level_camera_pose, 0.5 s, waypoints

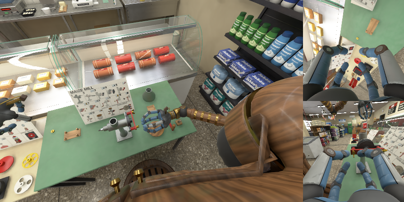R -43 711 302, -94 1 -34, -22 74 63, 41, tips 0 -30 179, 30 0 179, 0 30 179, -30 0 179. L -665 515 254, -32 91 27, 94 34 -3, 56, tips 0 38 179, 38 0 179, 0 -38 179, -38 0 179. Base. Camera 900, 0 82 57, 100 0 0
R489678325406501466478574563041t500500500i500500500m500500500r500500500 L334629314468591527594534497056t500500500i500500500m500500500r500500500 B500500500

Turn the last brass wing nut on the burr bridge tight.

R488678325406500466476571566022t500511500i489500500m500489500r511500500
